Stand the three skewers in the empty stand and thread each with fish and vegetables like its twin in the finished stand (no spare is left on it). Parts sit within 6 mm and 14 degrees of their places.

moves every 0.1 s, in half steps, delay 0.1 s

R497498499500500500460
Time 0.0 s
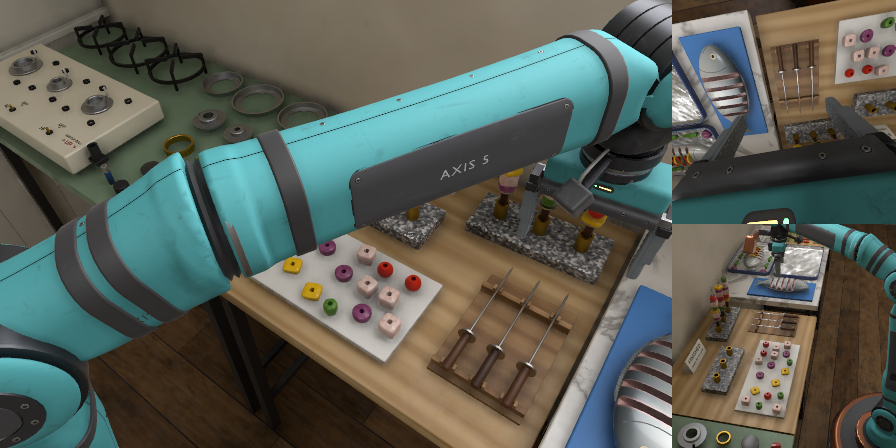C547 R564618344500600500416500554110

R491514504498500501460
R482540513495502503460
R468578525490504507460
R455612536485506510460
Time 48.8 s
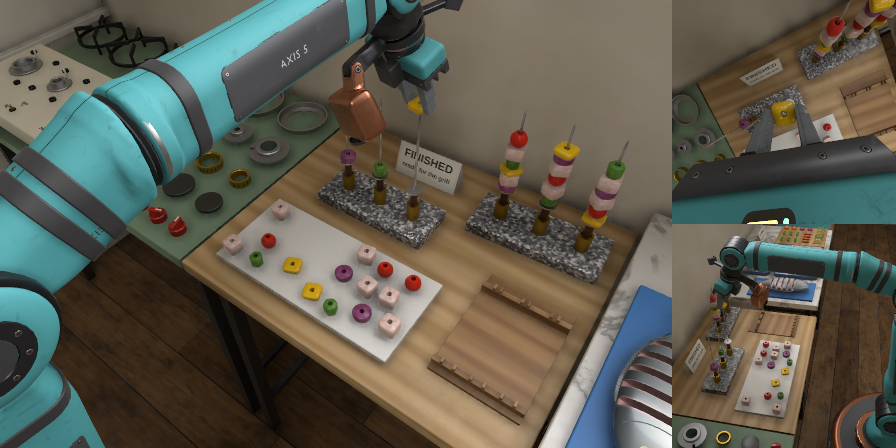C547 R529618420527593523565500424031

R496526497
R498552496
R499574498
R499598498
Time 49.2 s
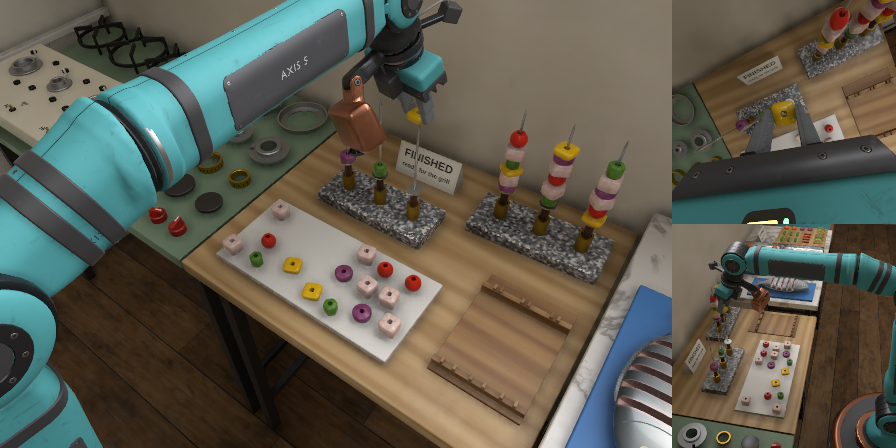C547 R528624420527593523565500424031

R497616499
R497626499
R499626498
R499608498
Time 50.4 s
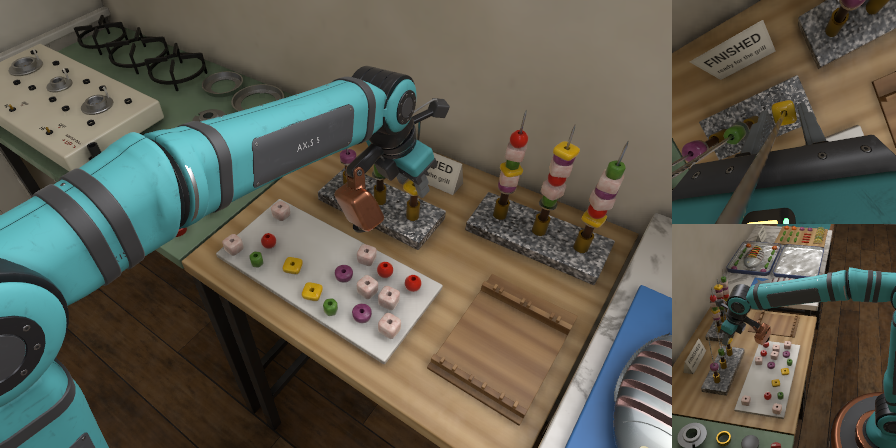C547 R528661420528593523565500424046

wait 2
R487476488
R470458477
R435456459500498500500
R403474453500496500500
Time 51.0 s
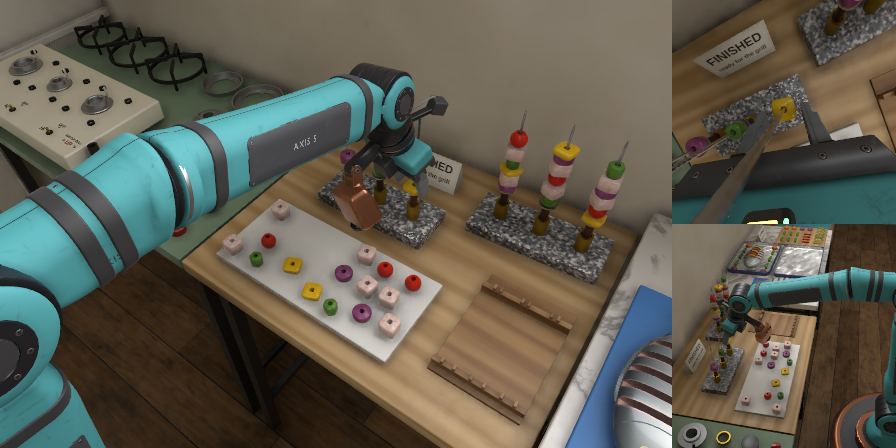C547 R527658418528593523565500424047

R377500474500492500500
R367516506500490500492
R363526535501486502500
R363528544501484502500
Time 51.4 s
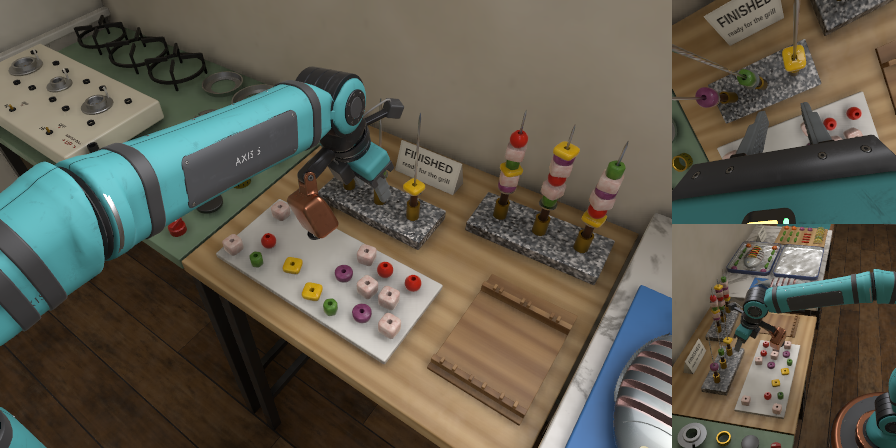C547 R507656413527593524568499426043

R361528545501484502500
R363528544500484500500
R368532541498484501500
R381538539499486503500
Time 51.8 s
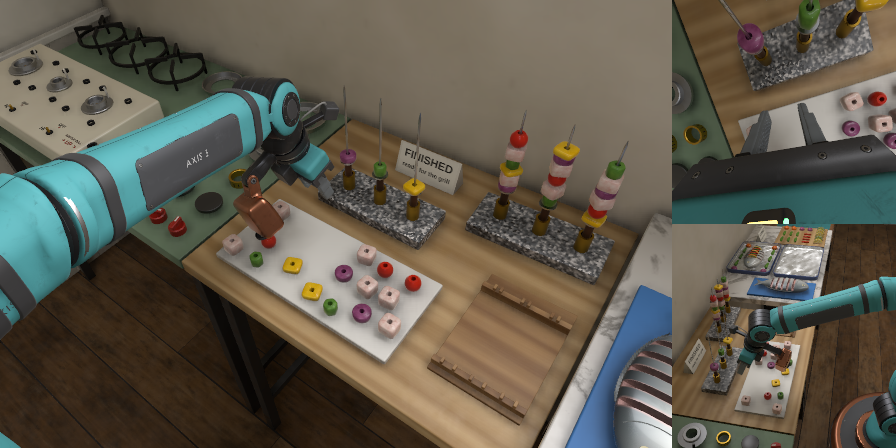C547 R483661421525593527574499433039

R416546529501490502500
R453548517501494502500
R480534505
hold
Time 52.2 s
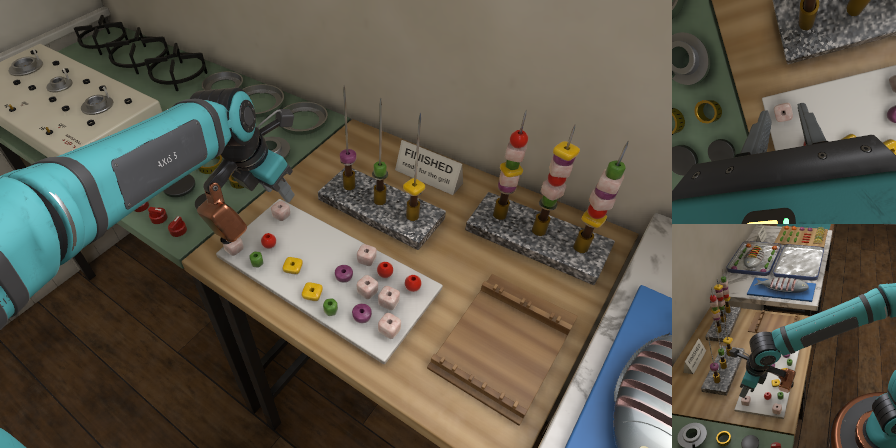C547 R466669427523593528578499438039

hold
hold
hold
hold
hold
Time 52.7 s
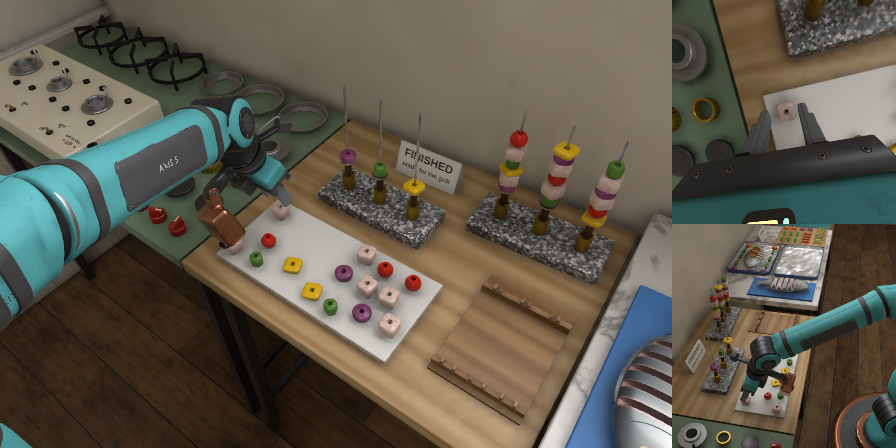C547 R465671427522593528579500438039

hold
R504498498
hold
hold
R499496498
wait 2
R498518496500498500500
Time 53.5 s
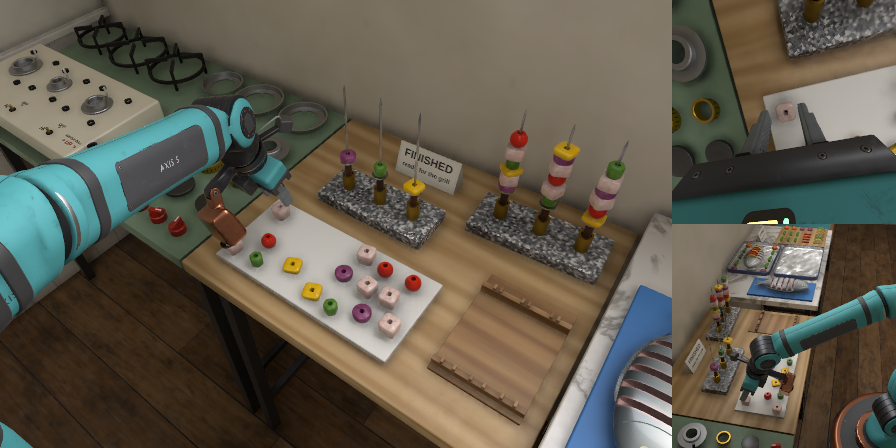C547 R465671427522593528579500438039

R498538496500496500497
R498552496
R499550498
R499532498500498500497
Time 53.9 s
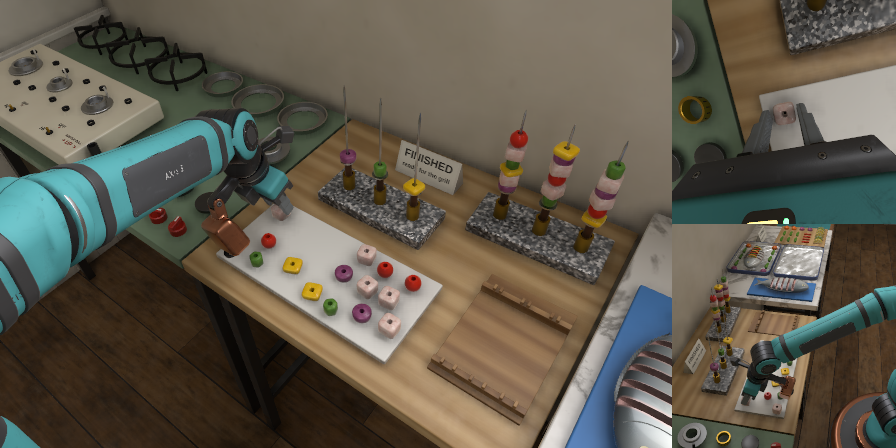C547 R465678427522593528580500440036

hold
R501500497500500500497
hold
R499498498502500499497
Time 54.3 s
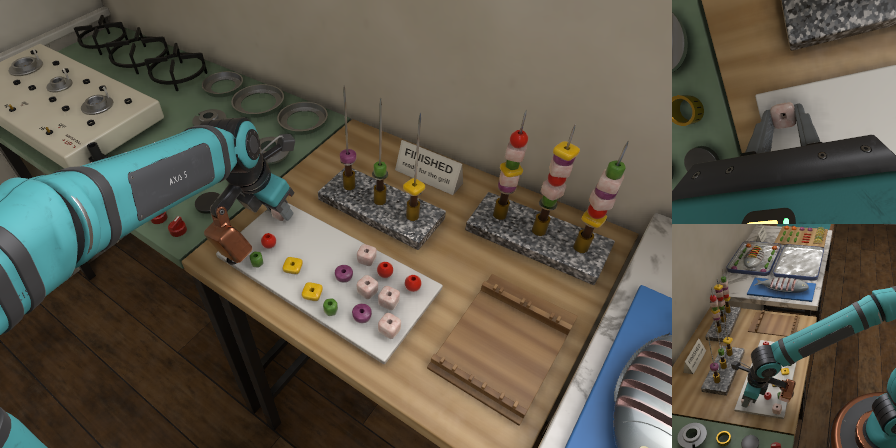C547 R465681427522593528580500440030

hold
hold
R502470499
R504438500
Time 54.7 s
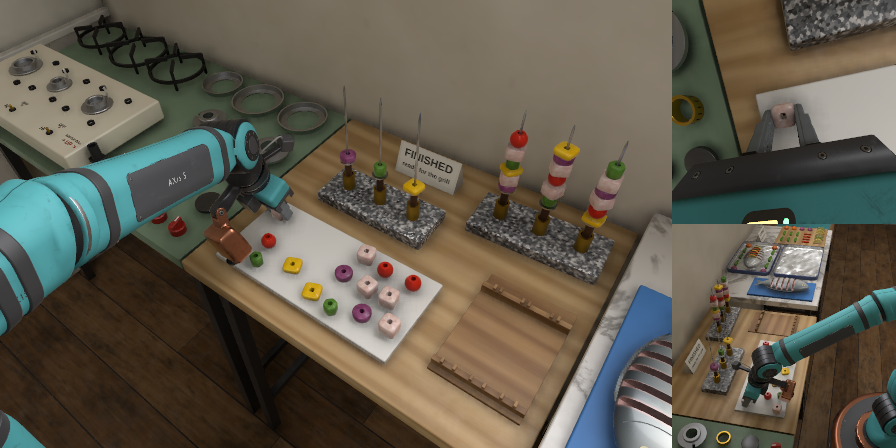C547 R465681427522593529580500440028

R516396505500504500500
R532372511500508500500
R549358518500512500500
R560354521500514500500
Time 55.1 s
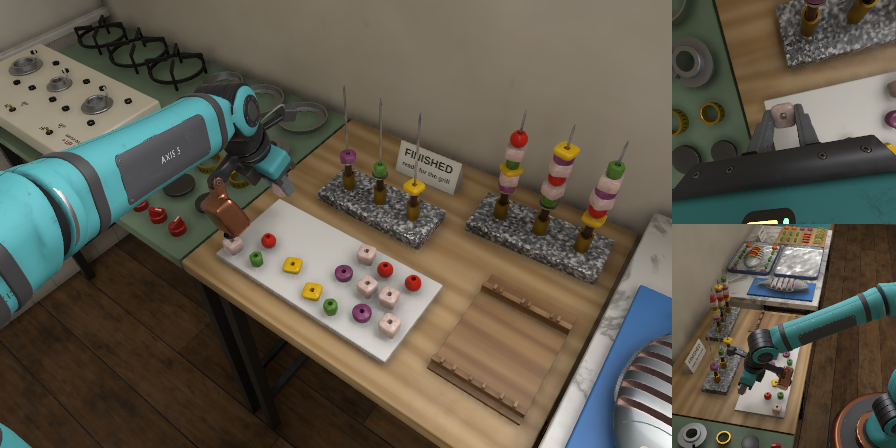C547 R469663428523593528578500438028

R565354523500514500500
R566354525500514500500
R566354525500516500500
R569358526502516499500
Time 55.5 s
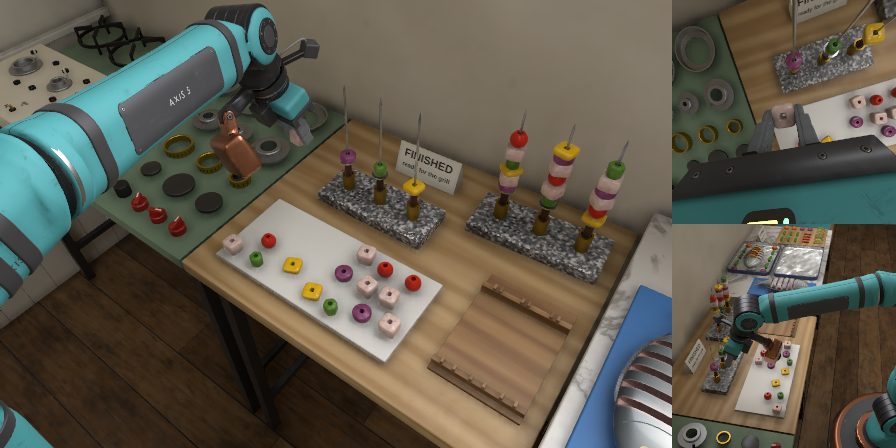C547 R480637433524594526573500431028

R574372532502516499500
R580398539501514497500
R572450540499510498500
R558496536
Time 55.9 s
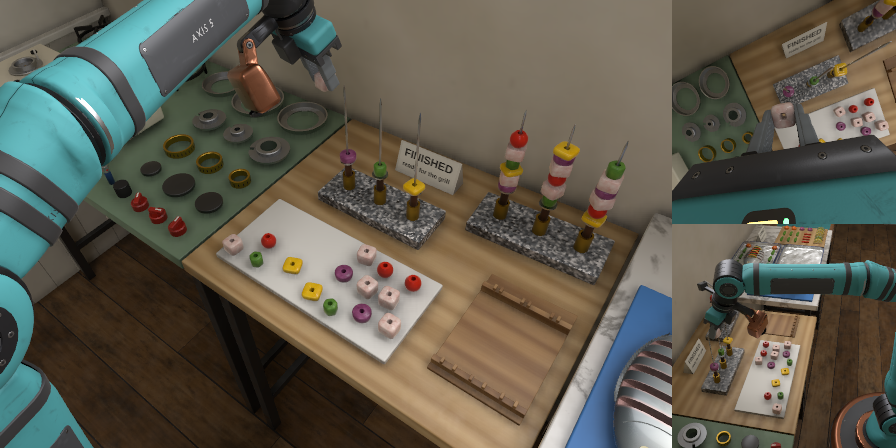C547 R493615439527593524566500425028

R533516521
R513512509
R502500499
R499498498502500499500
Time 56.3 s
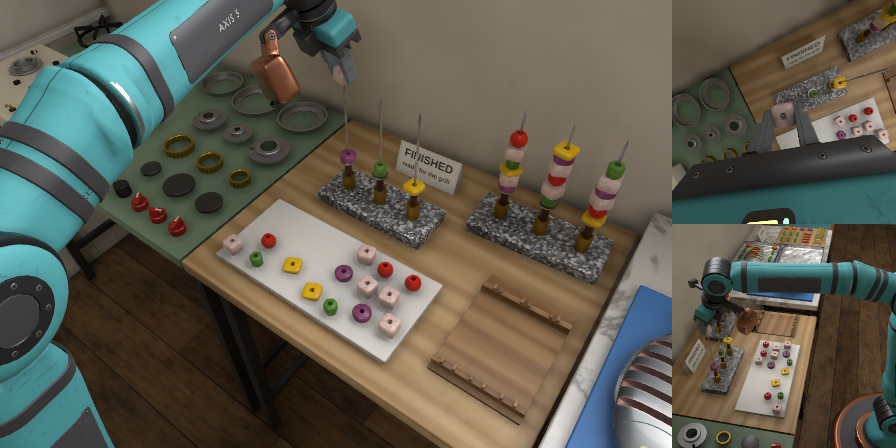C547 R499617443527593523565500424028

hold
hold
R498510496
R498524496
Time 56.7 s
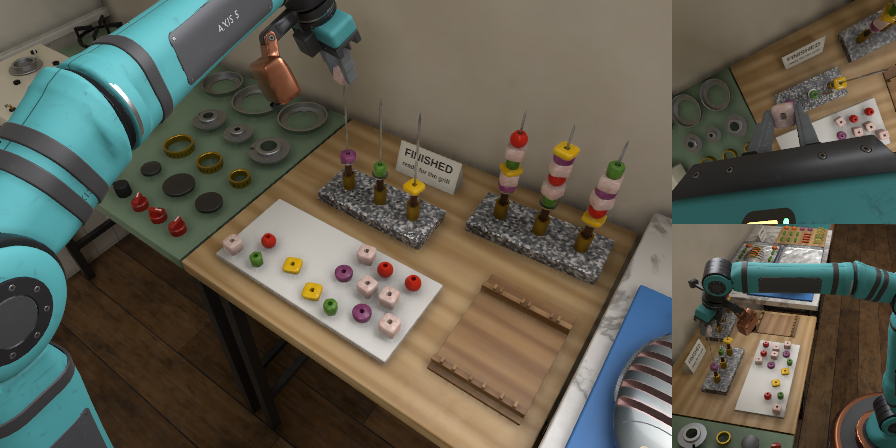C547 R499617443527593523565500424028

R498546496
R499564498
R499588498
R499606498
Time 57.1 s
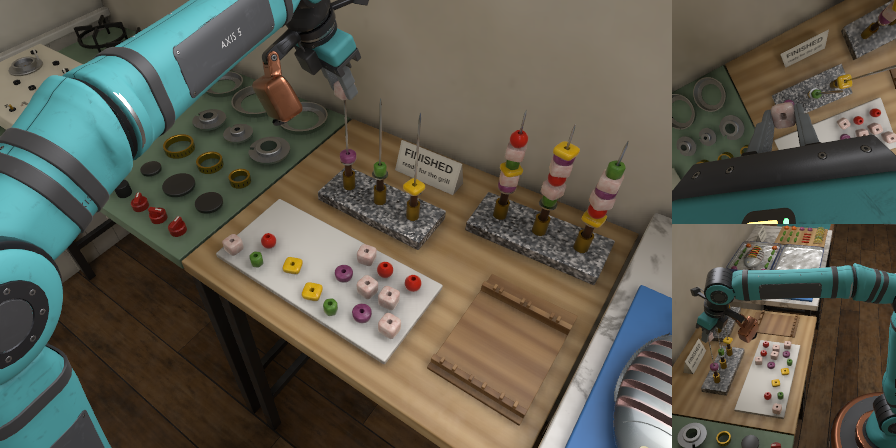C547 R499627443528593523565500424028

R501618497
R501618497
R499602498
R498578496
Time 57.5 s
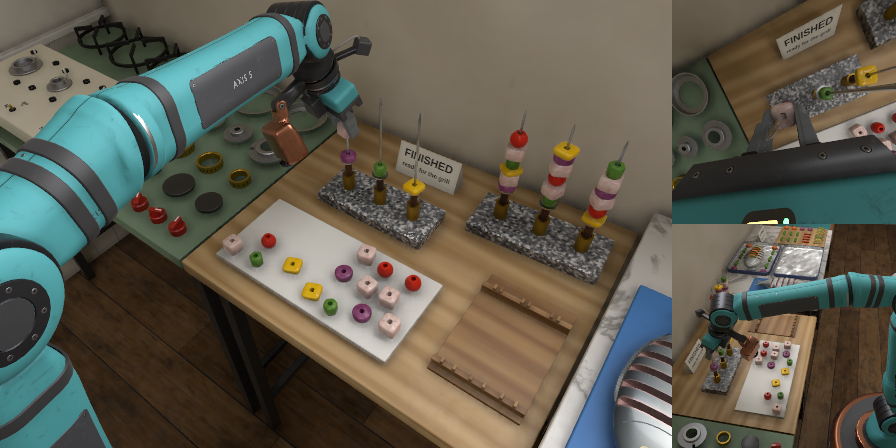C547 R499648443528593523565500424028

R498544496
R498520496500500500516
R499504498
hold
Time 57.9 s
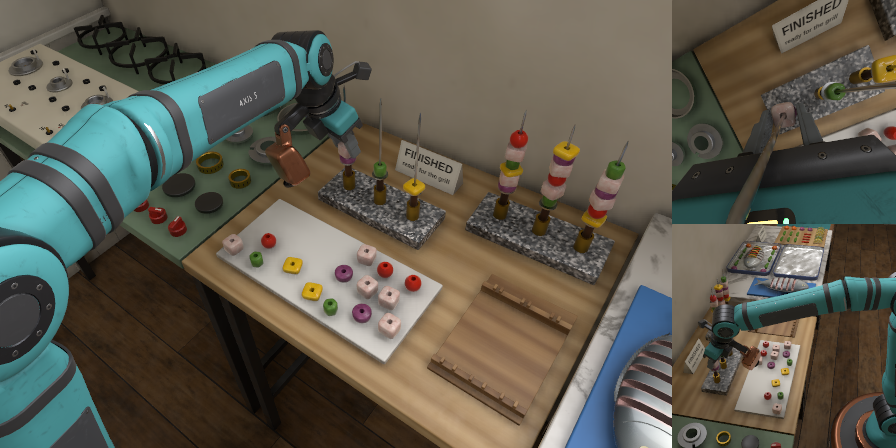C547 R499656443528593523565500424044

R500498500
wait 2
R479492479
R453488459
R417486432
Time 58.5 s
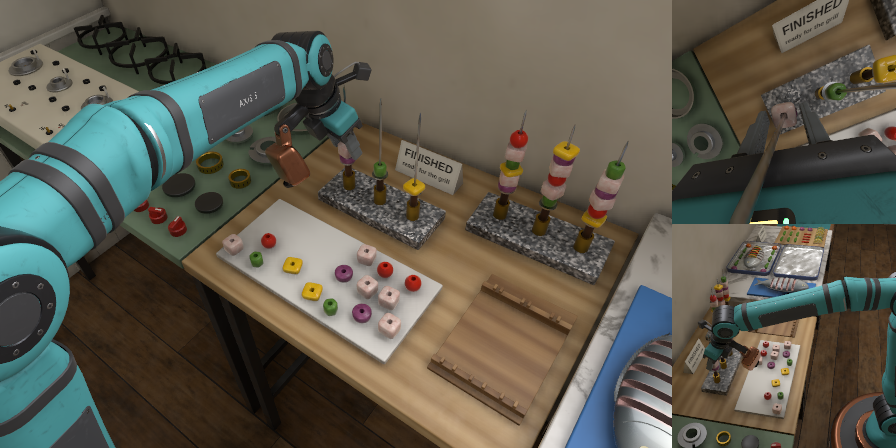C547 R499657442528593523565500424044

R392492418500496500500
R375508410500494500500
R368522410501490502494
R365532413499490503500
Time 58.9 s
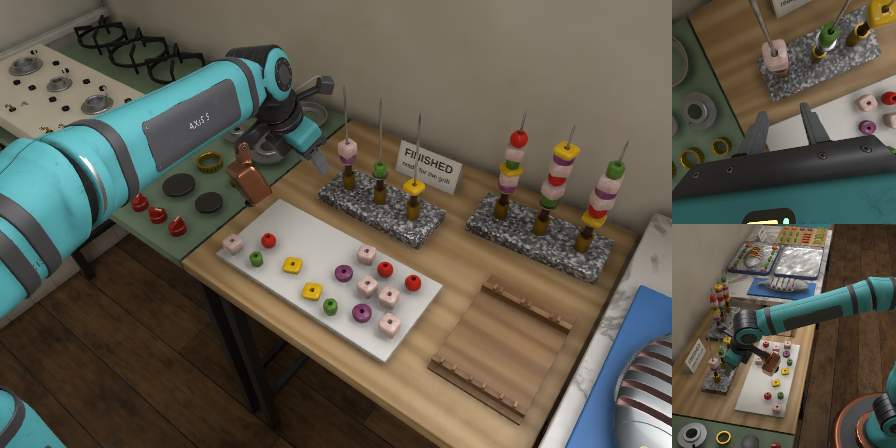C547 R481655429528593524566500425044

R365534413499490503500
R369536416498490501500
R378540420498490501500
R409548443498492501500
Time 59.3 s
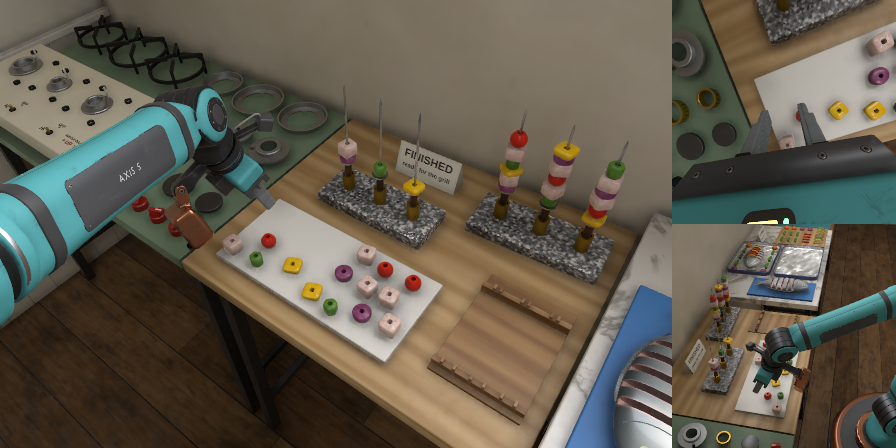C547 R457662414526593526571500429038

R445554465499494503500
R478540487
R493520495
hold
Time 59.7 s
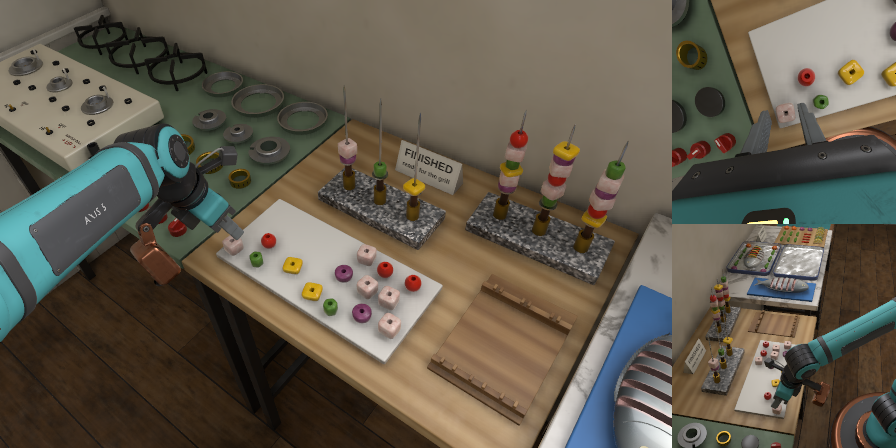C547 R445671406525593526573500432038

hold
hold
R499516498500494500500
R499536498500490500497
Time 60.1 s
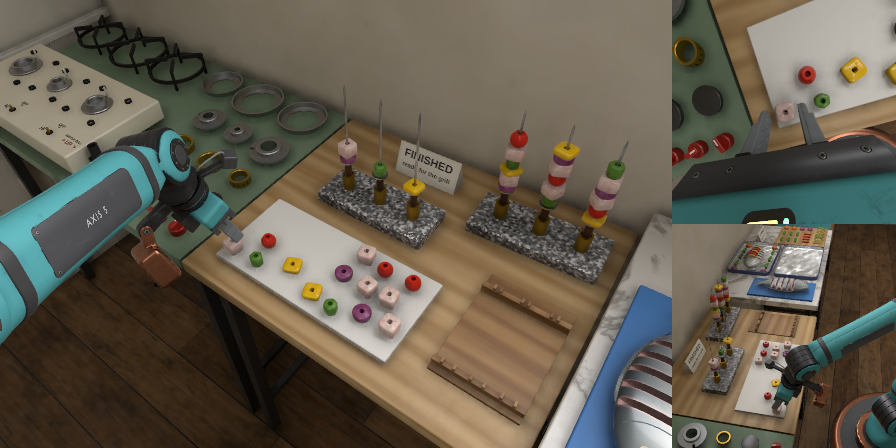C547 R445671406524593526574500432038

R499550498500490500500
R499550498500494500497
R499532498
R499514498500500500497
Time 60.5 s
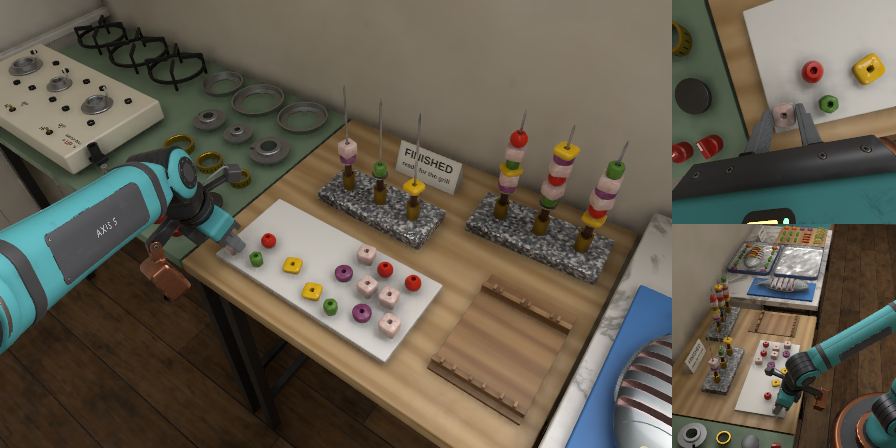C547 R445680406523593527577500436032

hold
R499500498500500500497
hold
hold
R499474498
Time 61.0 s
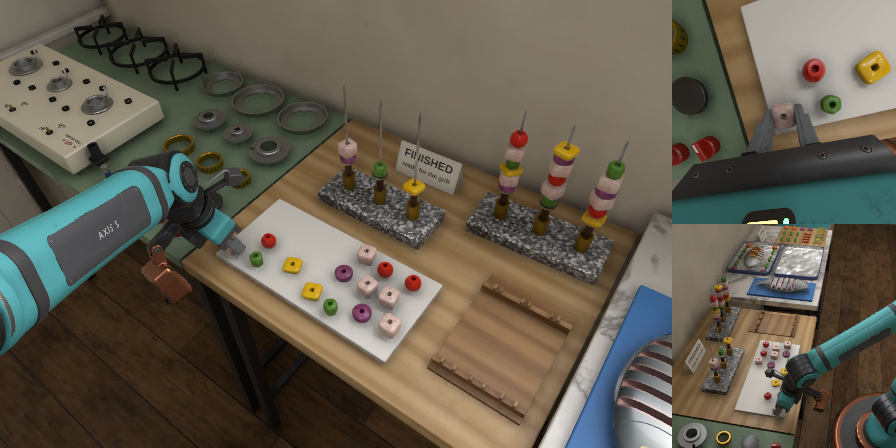C547 R445681406523593527577500436028

R504446500
R525410505500502500500
R550390511500506500500
R578384517500508500500
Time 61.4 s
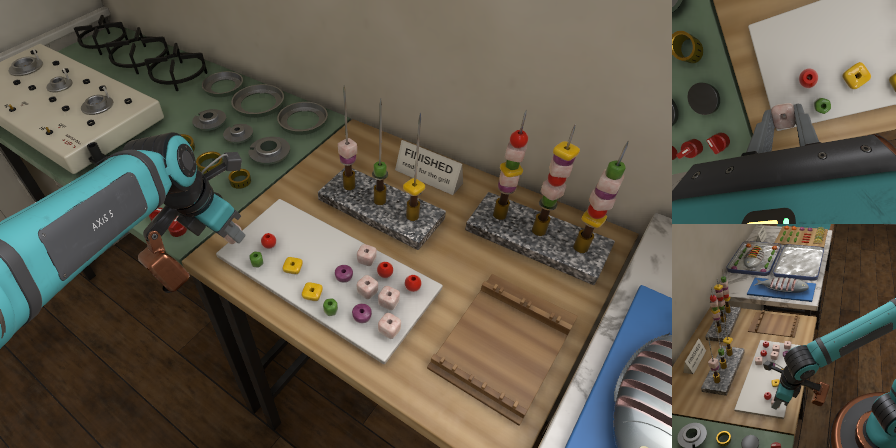C547 R447671406523593527577500436028

R593386521502508499500
R604390524502510499500
R606392525502510499500
R606392525499510498500
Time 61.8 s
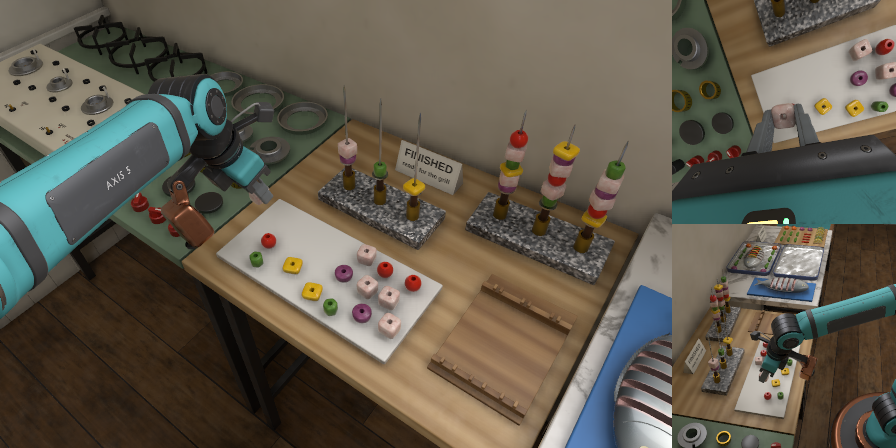C547 R464650411524593526573501432028

R606392525499510498500
R606392525501510497500
R606394525502510499500
R608398529501510497500
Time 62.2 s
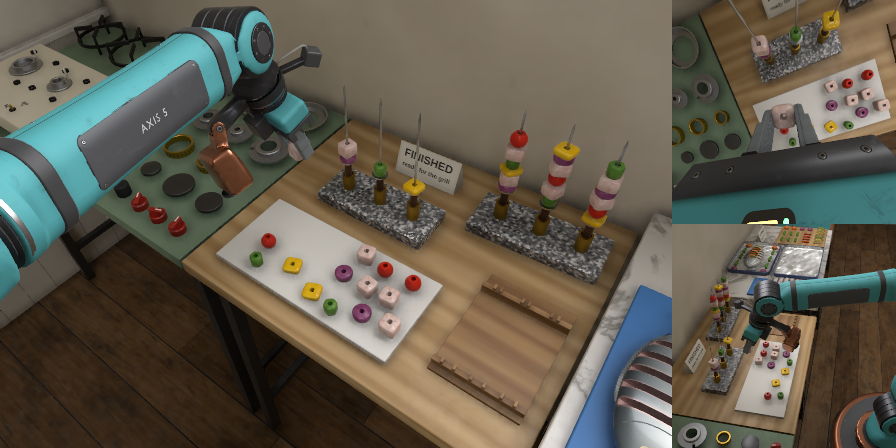C547 R483631415525594525569500428028

R612406536501510497500
R613436551
R610466564
R591494562500502500500
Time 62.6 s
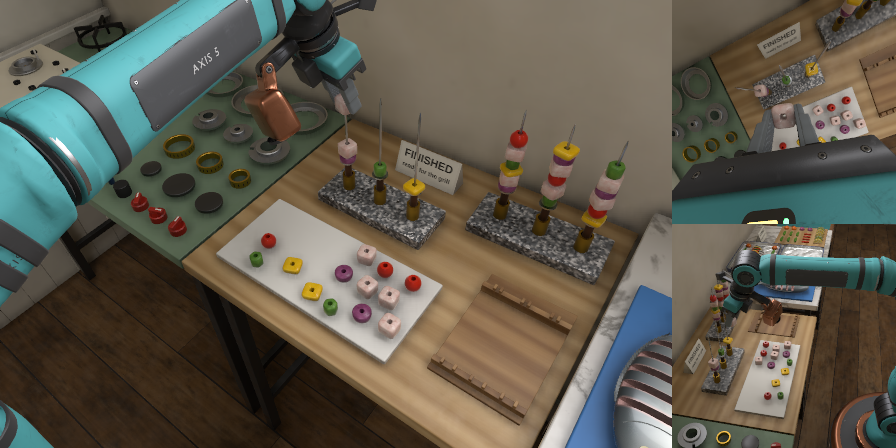C547 R503616423527593524566500425028

R567506549
R536506527
hold
hold
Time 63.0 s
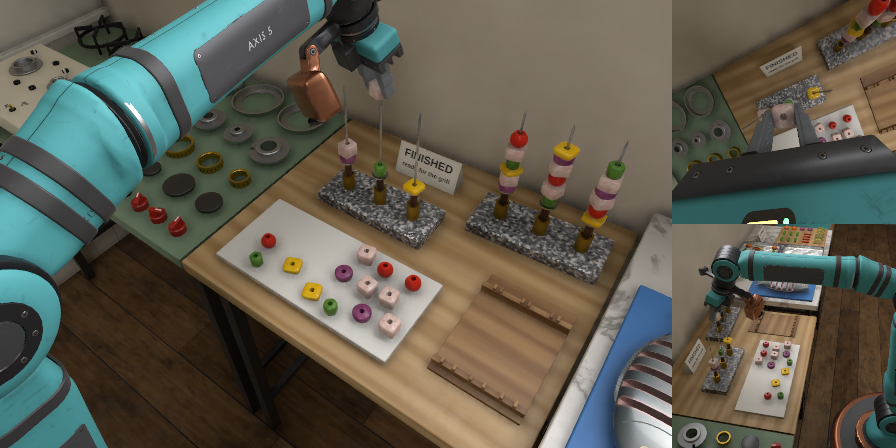C547 R514617431526594523565500424028

hold
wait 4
R497498499
hold
hold
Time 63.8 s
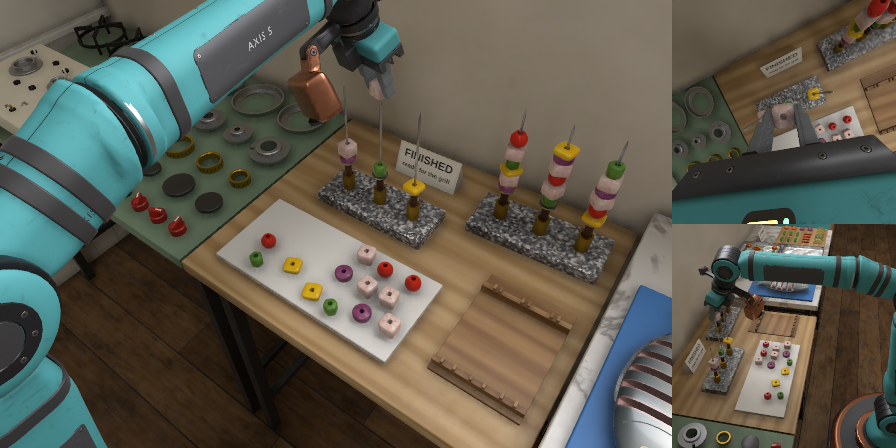C547 R514617431527593523565500424028

hold
R499508498
R499522498
R499542498
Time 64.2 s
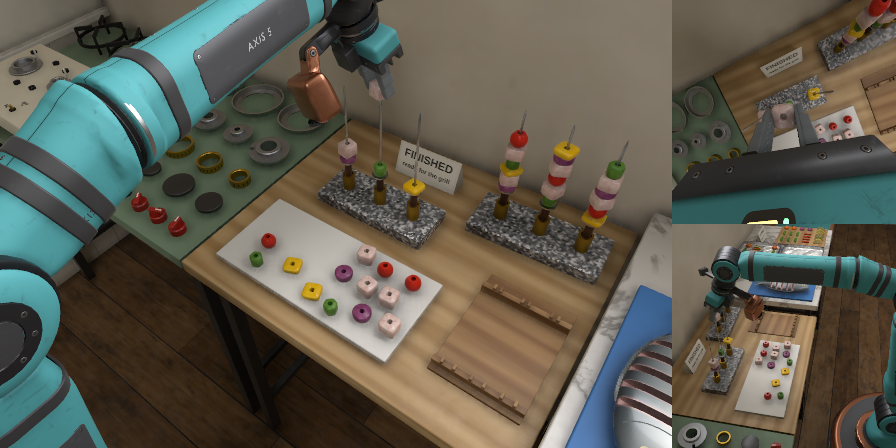C547 R514618431527593523565500424028

R498558496
R498582496
R499602498
R499614498
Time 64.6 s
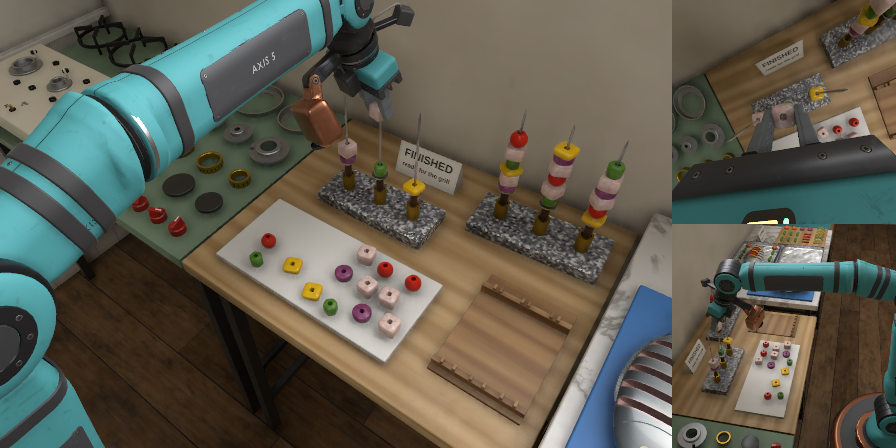C547 R514630431527593523565500424028

R499614498
R498596496
R498572496
R499542498
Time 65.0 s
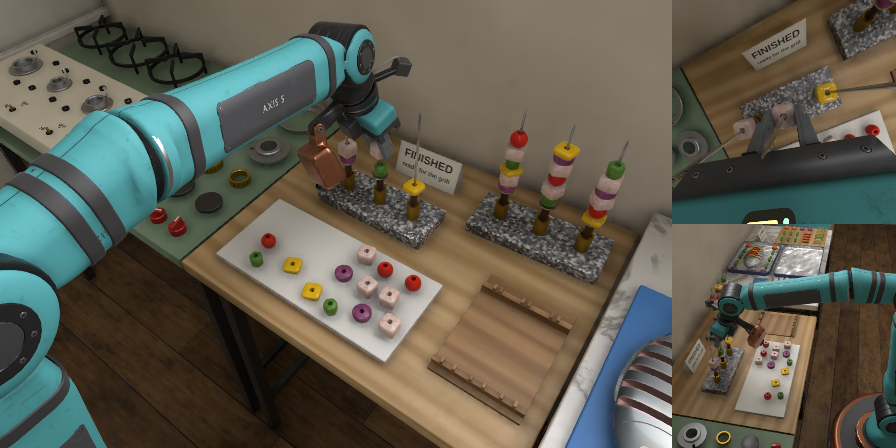C547 R514650431527593523565500424028

R499520498500500500516
hold
R499500498
hold
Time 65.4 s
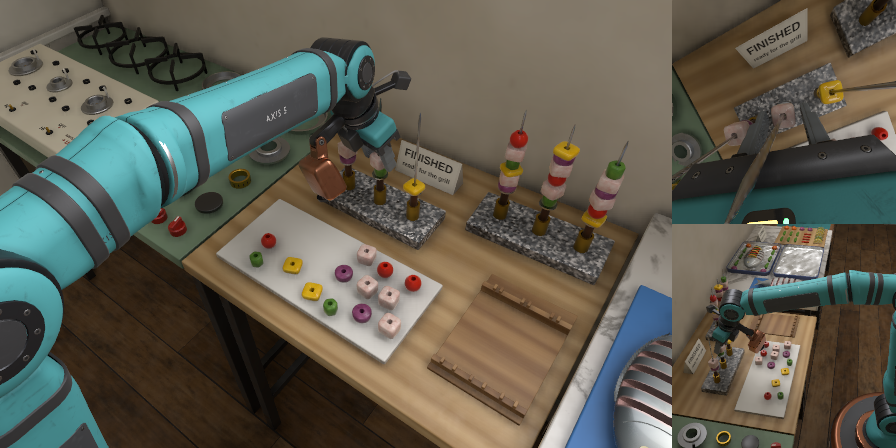C547 R514655431527593523565500424044

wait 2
R480492483
R461488462
R451488424500504500500
R462494396500506500500
